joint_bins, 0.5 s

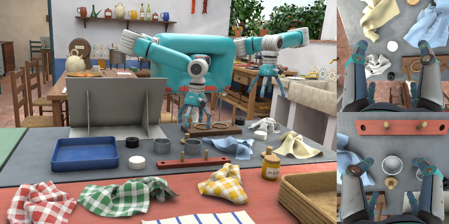R joints 87 47 -89 85 -84 75 14, 517 -196 120, 0 -1 -100, -76 -65 1, 104, tips 0 -59 123, 58 0 123, 0 58 123, -59 0 123. L joints 94 54 -82 104 -79 84 18, 446 174 218, 0 1 -100, 65 -76 -1, 126, tips 0 73 123, 73 0 123, 0 -73 123, -73 0 123. Torso joints 475. Base. Camera 1489 -644 452, -91 32 -26, 32 95 4

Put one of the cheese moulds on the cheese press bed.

123 122 119 122 125 116 127 188 128 133 128 124 128 128 128 124 128 132 128 128 129 128 128 128 129 129 128 255 128 128 128 128 128 128 128 128 128 128 128 128 127 128 128 128
